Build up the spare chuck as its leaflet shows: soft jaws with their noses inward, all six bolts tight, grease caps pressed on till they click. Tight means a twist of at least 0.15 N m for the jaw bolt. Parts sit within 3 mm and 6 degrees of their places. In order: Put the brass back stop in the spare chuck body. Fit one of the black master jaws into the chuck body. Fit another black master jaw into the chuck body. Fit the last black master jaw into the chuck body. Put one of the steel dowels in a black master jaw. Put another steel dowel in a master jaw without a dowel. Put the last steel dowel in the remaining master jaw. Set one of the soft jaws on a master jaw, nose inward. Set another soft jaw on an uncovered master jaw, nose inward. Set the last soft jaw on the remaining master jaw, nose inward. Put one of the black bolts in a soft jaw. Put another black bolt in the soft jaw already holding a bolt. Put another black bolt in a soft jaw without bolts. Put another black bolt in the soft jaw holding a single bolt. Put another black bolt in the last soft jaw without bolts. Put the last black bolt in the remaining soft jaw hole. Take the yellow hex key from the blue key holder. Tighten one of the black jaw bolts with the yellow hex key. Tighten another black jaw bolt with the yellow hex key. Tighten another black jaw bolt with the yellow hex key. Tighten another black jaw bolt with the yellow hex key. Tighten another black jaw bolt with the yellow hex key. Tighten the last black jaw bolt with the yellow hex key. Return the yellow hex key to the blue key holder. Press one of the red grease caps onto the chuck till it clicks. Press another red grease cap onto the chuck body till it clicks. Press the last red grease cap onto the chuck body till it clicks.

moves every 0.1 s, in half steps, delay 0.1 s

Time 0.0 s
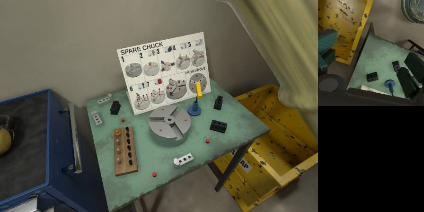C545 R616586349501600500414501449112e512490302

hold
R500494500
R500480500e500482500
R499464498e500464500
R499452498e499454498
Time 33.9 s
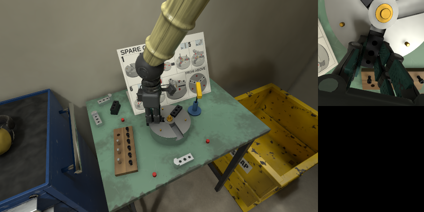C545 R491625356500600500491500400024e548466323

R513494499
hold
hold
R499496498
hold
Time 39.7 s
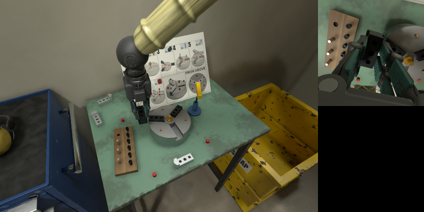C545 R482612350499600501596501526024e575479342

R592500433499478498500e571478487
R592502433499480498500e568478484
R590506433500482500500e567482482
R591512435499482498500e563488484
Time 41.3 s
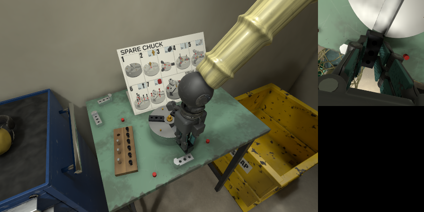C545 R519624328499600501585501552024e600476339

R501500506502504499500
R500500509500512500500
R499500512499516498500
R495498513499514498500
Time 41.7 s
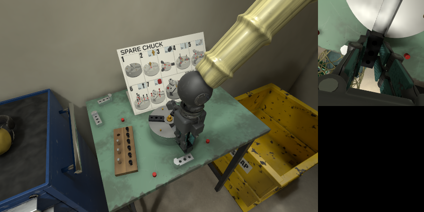C545 R519624328499600499588501548024e599477340

R494498516502512499500
hold
R501498502500498500500
hold
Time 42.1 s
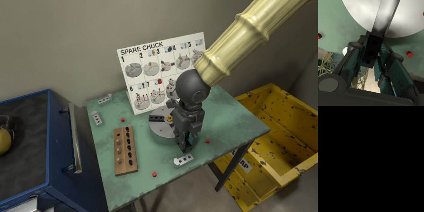C545 R518624328500600497590501544024e599477340

hold
hold
hold
hold
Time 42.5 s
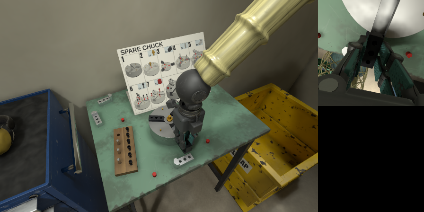C545 R518624329500600497589501545024e600477340

R501498497503504501500
R502498495506508499500
R503496492
R501496493502498499500
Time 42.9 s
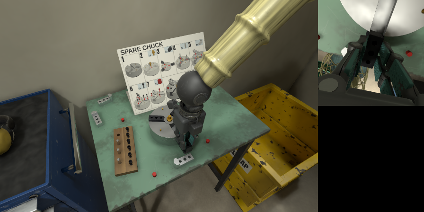C545 R519624328500600500591500542024e598476339

R505498496503486501500
R505498497503476501500
R503496496501482502500
hold
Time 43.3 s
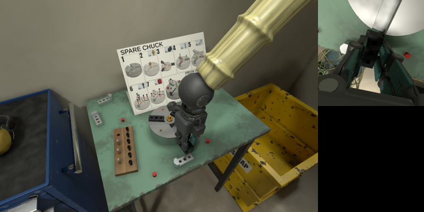C545 R520624327499600501586500552024e598475339

hold
hold
R499498503
R498498505502500499500
R495498509
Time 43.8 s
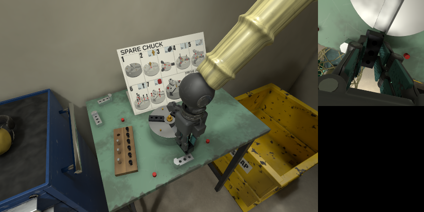C545 R519624327499600501585500553024e599475339

R496500506502502499500
R500500504500504500500
R500500504500508500500
R499498507497514499500e502508504
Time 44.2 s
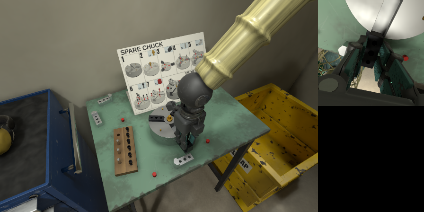C545 R519625329499600502586500551024e597475339

R495498509497516499500
R493498508499512498500
R494498505501508497500
R496498502500504500500
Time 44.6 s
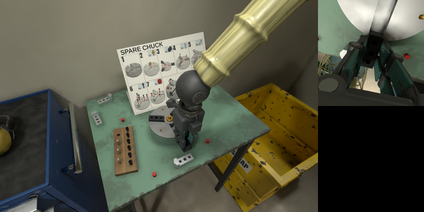C545 R518625330500600500590500543024e597476339

R498498501
hold
hold
hold
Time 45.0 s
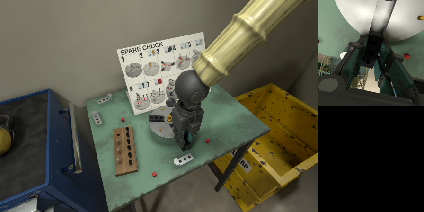C545 R518625331500600500591500542024e597476339

R492498517
R483498534
R480498542
R482498542e499516512
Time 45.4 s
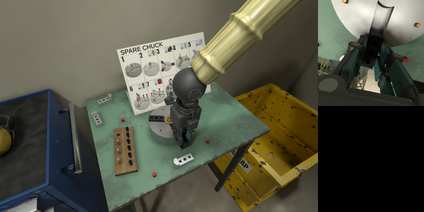C545 R516625334500600500591500542024e597477340

R484500532e501514511
R488500526e496510506
R491500518e496504502
R495500509e498502501
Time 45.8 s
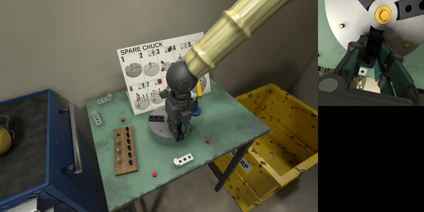C545 R513625341501600500591500542024e596480343

R498500505503500501500e498500501
hold
hold
hold
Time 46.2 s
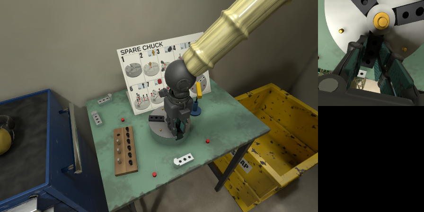C545 R512625343501600500591500542024e596481343

R500500500500500500500
hold
hold
hold
R500498500
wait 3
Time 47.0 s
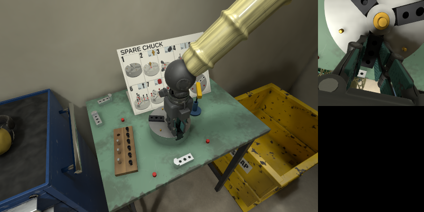C545 R512625343501600499591500542024e597481343

R500500500500500500516
hold
hold
hold
R499494498
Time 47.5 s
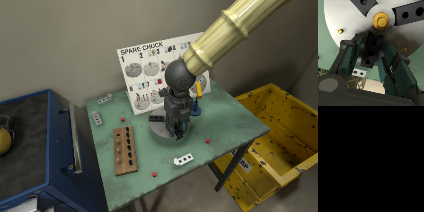C545 R512625343501600499591500542040e597481343

R496476497503500501500
R486460493503502501500
R458458476500504500500
R430468460499508498488e439480489
